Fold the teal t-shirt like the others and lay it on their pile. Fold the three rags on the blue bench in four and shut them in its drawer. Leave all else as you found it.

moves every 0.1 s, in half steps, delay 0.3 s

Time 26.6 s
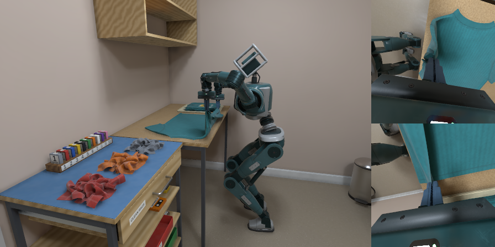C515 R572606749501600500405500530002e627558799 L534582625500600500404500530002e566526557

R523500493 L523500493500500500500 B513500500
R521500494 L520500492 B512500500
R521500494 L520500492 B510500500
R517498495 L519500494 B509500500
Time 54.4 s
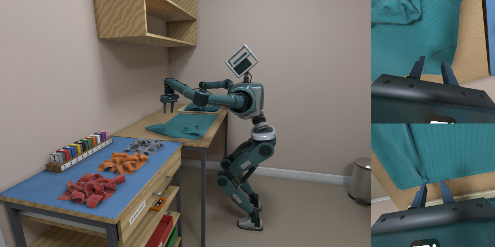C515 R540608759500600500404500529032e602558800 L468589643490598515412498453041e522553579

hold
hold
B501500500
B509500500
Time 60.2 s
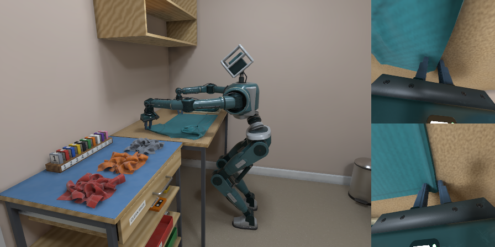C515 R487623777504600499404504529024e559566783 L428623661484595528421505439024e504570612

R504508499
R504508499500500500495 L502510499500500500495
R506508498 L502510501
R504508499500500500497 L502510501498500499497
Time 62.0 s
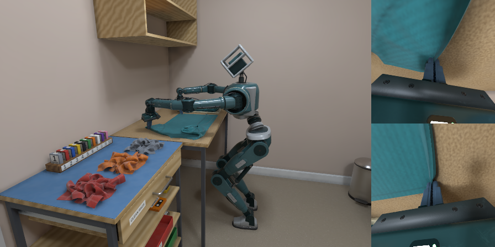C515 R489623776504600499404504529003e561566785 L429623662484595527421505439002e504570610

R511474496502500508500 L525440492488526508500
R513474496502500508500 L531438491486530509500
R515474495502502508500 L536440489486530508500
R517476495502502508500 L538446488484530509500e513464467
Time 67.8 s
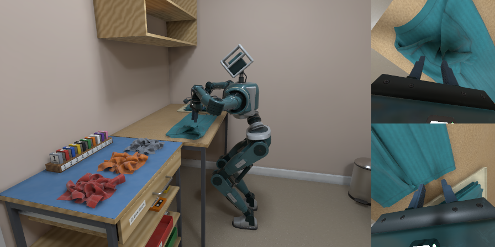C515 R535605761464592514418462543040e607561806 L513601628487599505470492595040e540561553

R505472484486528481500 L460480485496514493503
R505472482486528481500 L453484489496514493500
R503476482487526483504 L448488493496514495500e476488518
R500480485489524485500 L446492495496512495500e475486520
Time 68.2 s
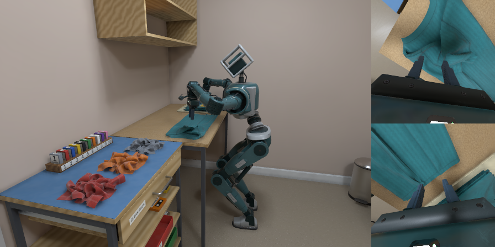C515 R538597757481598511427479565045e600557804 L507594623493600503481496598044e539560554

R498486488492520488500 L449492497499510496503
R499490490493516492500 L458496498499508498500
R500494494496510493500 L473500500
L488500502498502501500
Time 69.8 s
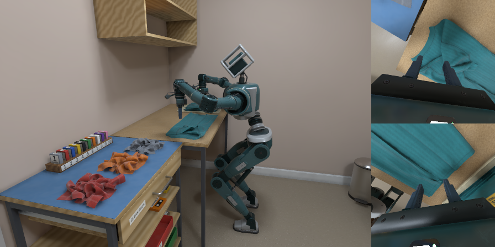C515 R538591745500600500445500584049e591554795 L490591613500600500495500600050e530557554

B491536499
B491537500
B491537500
B492536500
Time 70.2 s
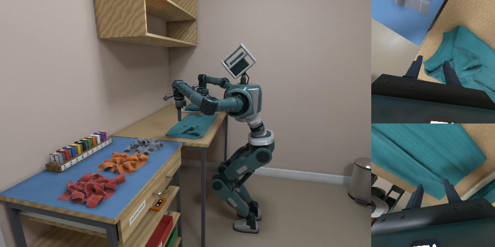C515 R537591730500600501445500584049e591554782 L489591599500600500495500600050e529557540

B492535500
L500500500 B492532500
B493529500
B494525500
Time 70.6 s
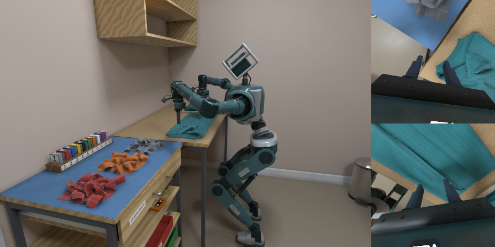C515 R536591714500600501445500584049e590554765 L487591583500600500495500600050e528557524

B495521500
B496515499
B498510500
hold
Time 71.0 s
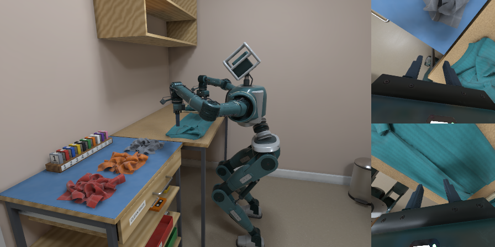C515 R535591703500600501445500584049e589554753 L487591572500600500495500600050e528557511

hold
hold
hold
hold
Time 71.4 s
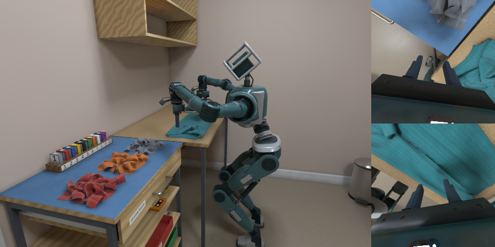C515 R535591698500600501445500584049e588554748 L486591567500600500495500600050e527557506

R498504486500504500500 L498504507500502500500
R494508468500508500500 L495508516
R490512449502512499500 L489512526502504499500
R486514435502516499500 L488514535502508499500
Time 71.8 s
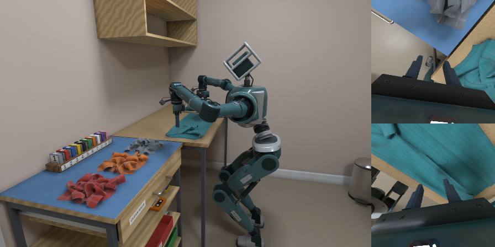C515 R535591699500600501445500584049e588554748 L486591567500600500495500600050e527557507

R485518423501520502500 L486518542502508499500
R483520417501522502500 L484520545500508500500
R484520413500524500500 L483520547502508499500
R483520411502524499500e427482445 L483520547502510501500
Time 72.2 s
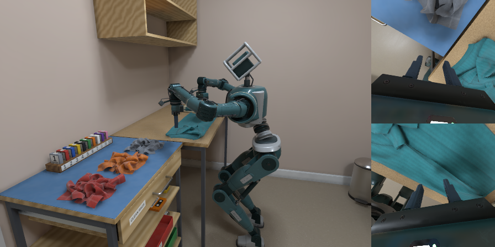C515 R533593687500600501454499589049e580552745 L484593574500600501500499600050e524557510

R483520411502524499500 L483520547502510501500
R483520411501522502500 L482520545502510499500
R484520413501522502500 L483520547502508499500
R484520413501522502500 L483520547502508499500
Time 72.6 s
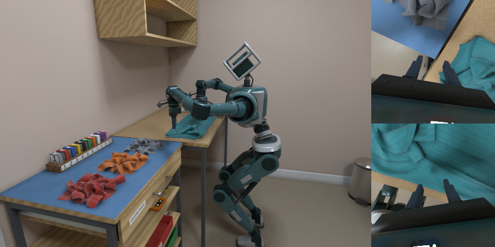C515 R530597671501600502468498595049e565550735 L481597582500600501505499600050e518557516

R484520413500524500500 L483518547502508501500
R484520413500524500500 L483520547502510501500e478498538
R484520413501522502500 L483520547500510500500
R483520411501522502500 L483520547502508499500
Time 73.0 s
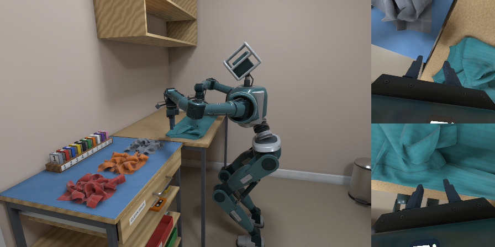C515 R526602650500600503486497599049e552548721 L477602593501600503512497599050e512558524

R484520413501522502500 L484520545502508499500
R484520413500524500500 L482520545502510501497
R484520413500524500500 L483520547502510501500
R484520415501522502500 L483520547502508499500
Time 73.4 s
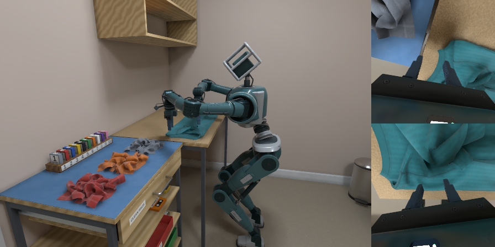C515 R523606634501600504501496600049e542549704 L474606602501600503518497598050e507558533

R486518421501520502500 L484518543502508499500
R488516428501518502500 L486516538501508502500
R489514445500514500500 L490512530501506502500
R492510461500510500500 L494510521
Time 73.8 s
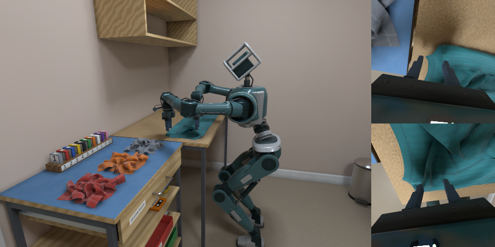C515 R519611613501600505520495598049e536550686 L470611613502600504526495597047e503560542

R495504478 L495506512502502499500
hold
L500498500500500500500
hold
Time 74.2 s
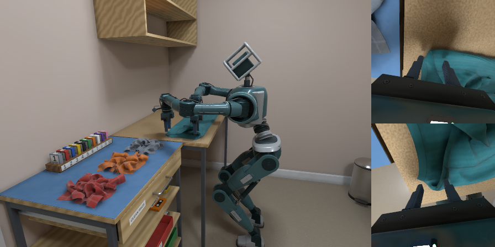C515 R517613603502600505529494595049e535552673 L469613619501600505529495596047e502562548

hold
hold
R504516499 L503516497
R510530497 L505532496
R511538495 L507540496e503512489
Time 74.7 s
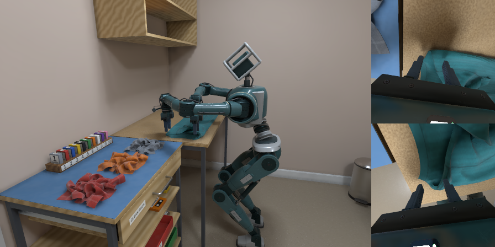C515 R517613602502600505529495595049e535552672 L468613619502600505530495595047e502562548

R509534495 L507534496
R507520496 L505522496
R504508499
hold
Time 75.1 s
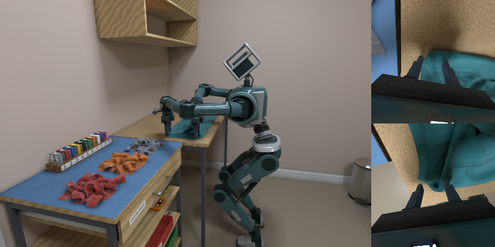C515 R518618602502600505529495595049e534554672 L469618618502600505529495595047e502564547

hold
hold
R500502500 L500502500
R500504500 L500506500
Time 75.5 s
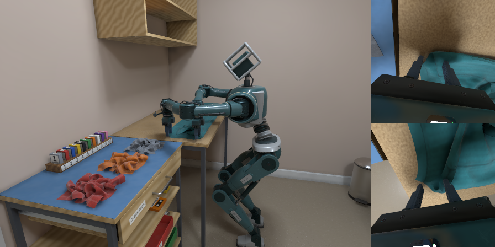C515 R519621601502600505529495596049e534556671 L470621618502600505530495595047e502565547

R500506500 L500508500
R500506500 L500508500
R500506500 L500506500
R500506500 L500508500
R500506500 L500508500
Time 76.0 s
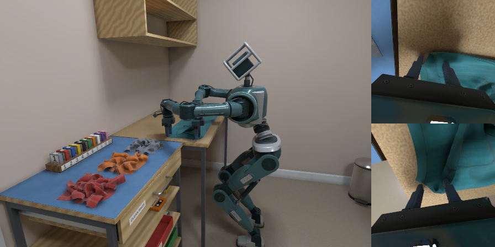C515 R519622601502600505529495595049e534556671 L470622618502600505530495595047e502565547

R500506500500500500497 L500508500
R500508500 L500508500
R500506500500500500496 L500508500500500500495
R501506502 L501508502
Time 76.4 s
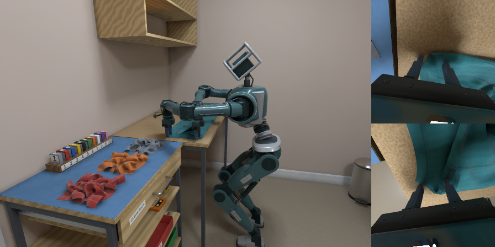C515 R519623601502600505529495595049e534557671 L470623618501600505530495595047e502566547

R501506504500500500493 L501508502498500499493
R502506506 L501508504
R501506504500500500494 L501510502498500501493
R502506506 L501508504
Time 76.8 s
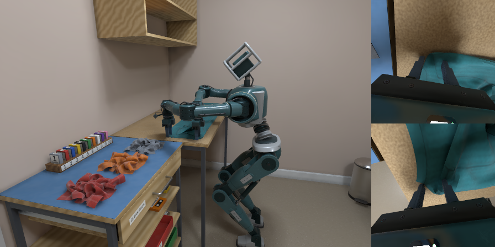C515 R519623602502600505529495595039e534557671 L470624619501600506530494595039e502566547

R501506504498502501493 L501508502498500499493
R502506506 L501510504
R499506504498500501493 L501510502498500501493
R500506506 L501508504
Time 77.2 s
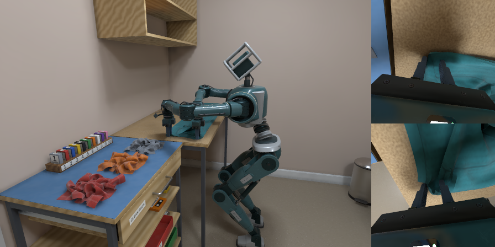C515 R520623603501600506529494595027e534556672 L470623620501600506530494595027e502566547

R501506504499500498493 L501508502498498499493
R500506506 L501508504
R500506506500500500495 L501510504500500500495
R502506508 L502508506
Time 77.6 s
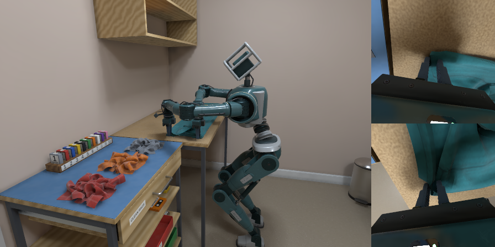C515 R520623604501600505529495595015e534556674 L471623621501600506530494595015e501566548

R502506506 L504508505
R500506508 L502508508
R500506508 L502508508498500499495
hold
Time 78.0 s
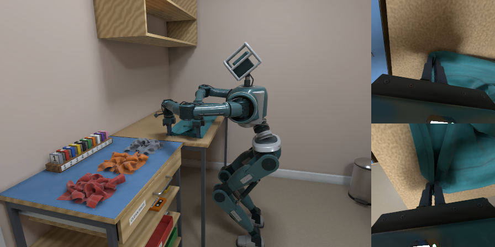C515 R520623605501600505530495595008e534556675 L471623622501600506529494595007e501566549

hold
hold
hold
R500496506 L501498502
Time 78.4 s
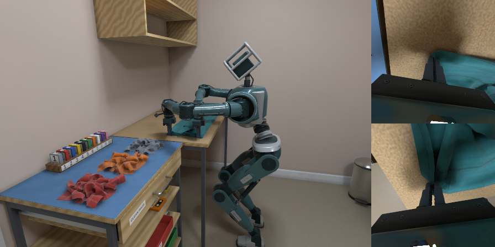C515 R521623606501600505530495595007e534556676 L471623623501600505529495596004e501566551

R500484508 L501486504
R503470510 L502468508
R505458511500500500495 L503454510
R504448513 L502444512
R503444516 L503444516
R506444519498500499500 L504442520
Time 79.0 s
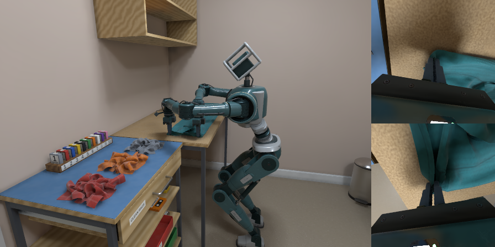C515 R521620607501600505530495595006e534554677 L471621623502600504529495595003e501565551

R507444523 L506444521
R508446525498500501500 L507444523498502501500e500466527
R508448527498500501500 L508446525496502501500e501464531
R507446531496500501500 L509448529496500501500
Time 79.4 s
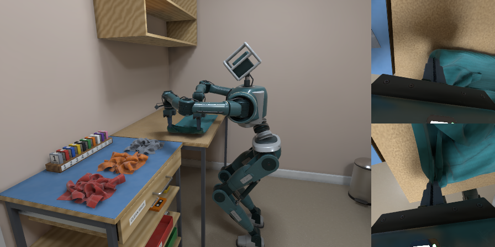C515 R522608610501600505530495595003e536548681 L472608627502600505529495596003e501560554

R508448533496500499500 L508450533
R510454533 L508454533498500501500
R509460531498500501500 L507460531496502501500
R508468525 L508470525
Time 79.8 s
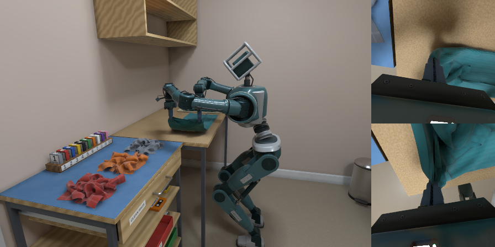C515 R523597616500600502530498595003e538543688 L474597632501600503530497595003e501553560

R505478517498500501500 L506478519
R503490510 L503488510
hold
R500500500
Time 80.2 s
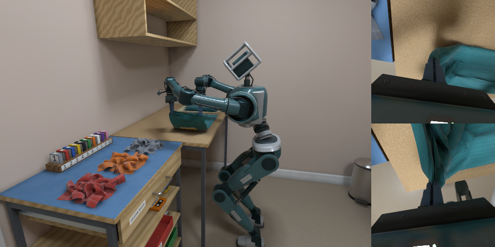C515 R525588622500600500530500596003e541539695 L476588638501600501530499595003e502549568

hold
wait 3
B500498500
B500495500
B500491500
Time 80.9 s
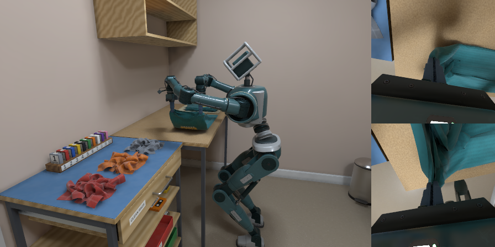C515 R526587624500600500530500595003e542538697 L476587640501600501530499595003e502548570

B500487500
B501483500
B501480500
B501477500
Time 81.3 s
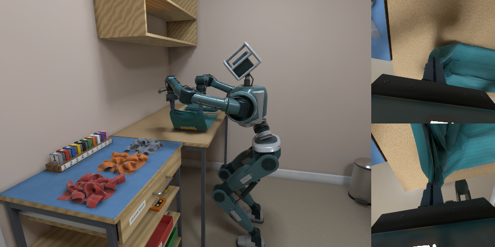C515 R526587625500600500530500595003e542538698 L477587641501600501530499595003e502548571

B500474501
B500471501
B501469500
B501467500
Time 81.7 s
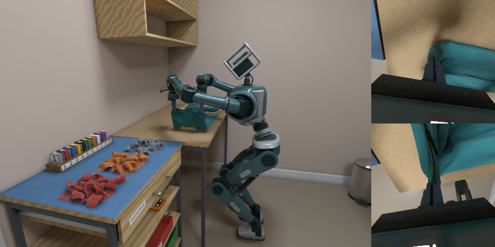C515 R529587635500600500530500596003e545538706 L479587650501600501530499595003e504548579

B501464500
B501462501
B501461501
B501461500
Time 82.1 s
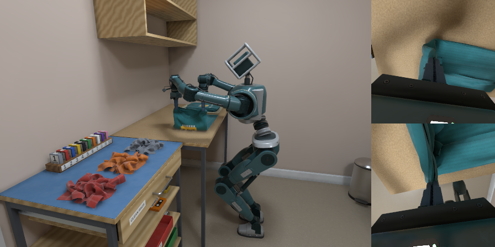C515 R532587647500600500530500596003e548538719 L483587663501600501530499595003e508548592

B501461500
B501460500
B501460501
B501461501
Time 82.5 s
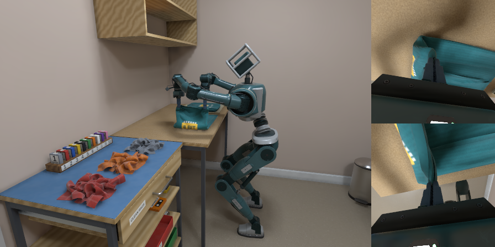C515 R536587661500600500529500596003e552538734 L487587677501600501530499595003e513548607

B501462500
B501463500
B501465500
B501467501
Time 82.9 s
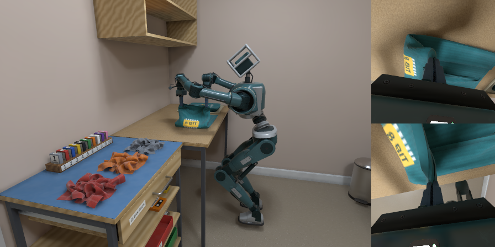C515 R541587679500600500529500596003e557538750 L492587695501600501530499595003e517548623

B500469500
B500471500
B501474500
B501477501
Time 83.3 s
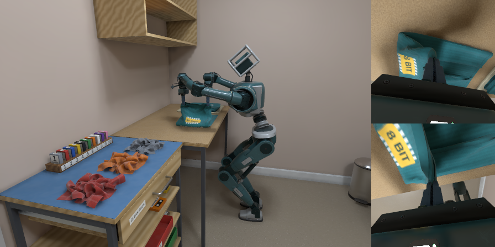C515 R545587692500600500529500596003e561538765 L495587707501600501530499595003e521548638

B501480501
B500484500
B500488500
B500491500
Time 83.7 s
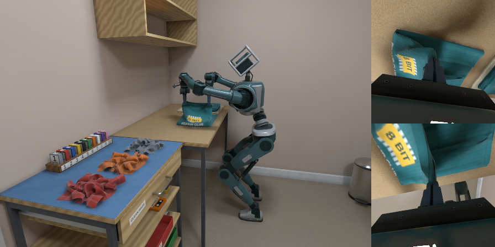C515 R548587703500600500529500596003e564538776 L499587719501600501530499596003e524548648

B500495500
hold
hold
hold
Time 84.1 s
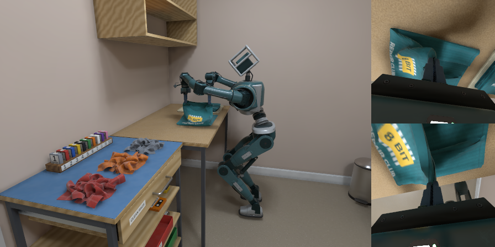C515 R549587708500600500529500596003e565538781 L500587724501600501530499596003e526548654

hold
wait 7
R502504508 L502504508
R507510517 L508510519
R511516530 L511516530
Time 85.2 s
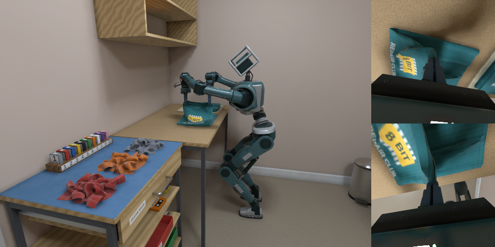C515 R549587708500600500529500596003e565538781 L500587724501600501530499596003e526548654

R515520537 L513520538
R515526543 L515524543
R516528545 L516528547
R516530547 L517530549
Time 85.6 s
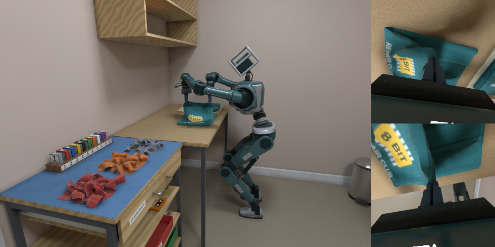C515 R551589713500600500529500596003e566539785 L502589728501600501530499595003e526549657

R518532547 L517532549
R516534547 L514534548
R516534545 L514534546498500501500e511508543
R516536545498500501500 L514534546496500501500
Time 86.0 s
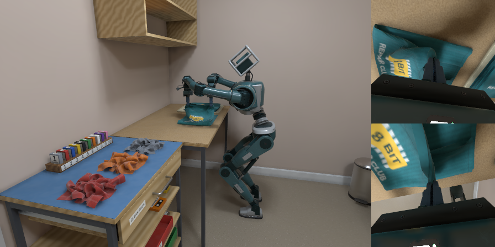C515 R554594721500600500529500596003e569543795 L505594737501600500530499595003e526552665

R514536546494500502500 L514534546495500504500
R513538544492500502500 L513538544495500504500
R513538542494502502500 L511538543494500502500
R511536538494502502500 L511538538494500502500
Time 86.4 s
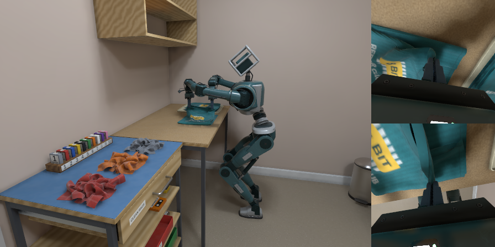C515 R558602732500600499529501596003e574548804 L508602748500600499530501595003e529554675

R511534536496500501500 L510534534495500504500
R510528526496500501500 L508526527495500504500
R508518519 L506520519
R503510510 L503510510498500501500
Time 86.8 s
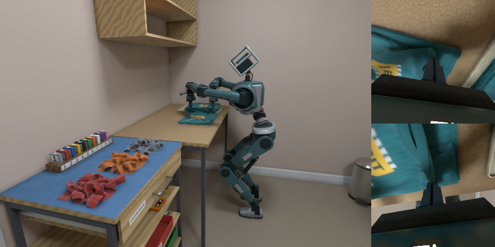C515 R560609739498600494530506595003e581554815 L511609756499600494530506595003e533558686

R501504504500500500500
hold
hold
hold
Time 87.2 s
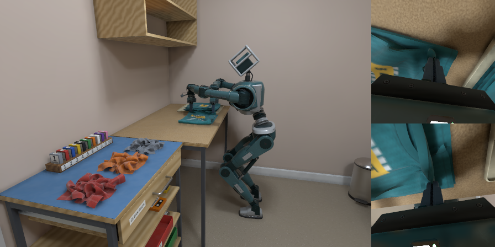C515 R561614744497600492530508595004e586557820 L512614760497600492529509595003e536560692

hold
hold
hold
hold
hold
hold
hold
hold
R500500500
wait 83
R504508505 L498508507
R505514511 L498516515
R507518515 L499520519
R508518514 L499520517
R508518514 L497520518
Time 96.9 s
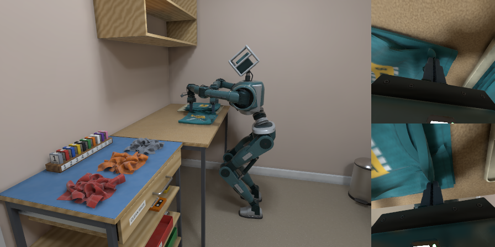C515 R562614744497600492530508595004e586558820 L512614760497600492529509595003e536561693

R508516514 L497518518
R507512510499500498500 L500512513
hold
hold
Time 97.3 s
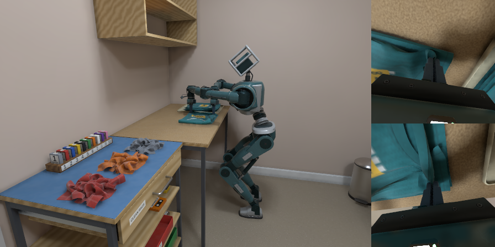C515 R563618747497600492529509595004e589560822 L512618764498600491529509595004e540563698

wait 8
R500502500 B500499500
R499502496 L497502497 B500498500
R498502494 L494502493 B500496500
R497504489 L493500490 B499494499
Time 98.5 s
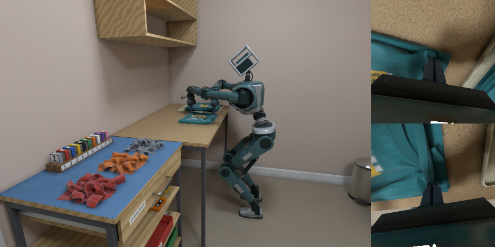C515 R564619748497600491529509595004e590561824 L512620765497600491529509595004e542564700

R495504485 L493500485 B499492499
R495502483 L492500481 B499491499
R492502480 L489502478 B499489500
R491502476 L488502474e479494473 B499487500
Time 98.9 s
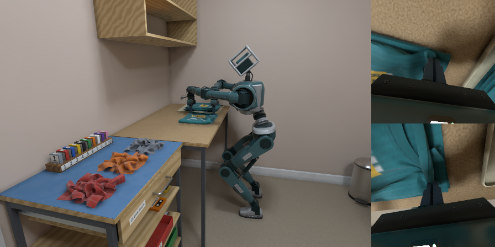C515 R563619748497600491529509595004e589561824 L512620765497600491530509595004e541564700

R491502471 L487502472e479494467 B499486499
R489502472 L487500471e479496467 B499485499
R489504470 L486500469e480498468 B499484499
R488504468 L486500467e480498462 B499484499
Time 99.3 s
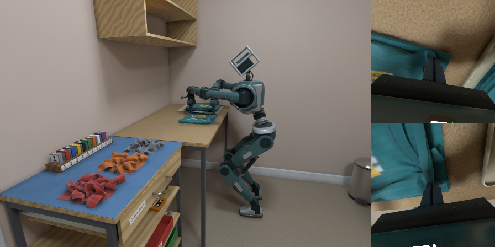C515 R563619748497600491530509595004e587561825 L512620765497600492530509595004e539564698

R488502468 L486502467500498500500e482500462 B498484499
R488502468 L486502467e484496467 B498484499
R488502468500498500500 L488502468 B498484499
R489502470 L486500469 B499485499
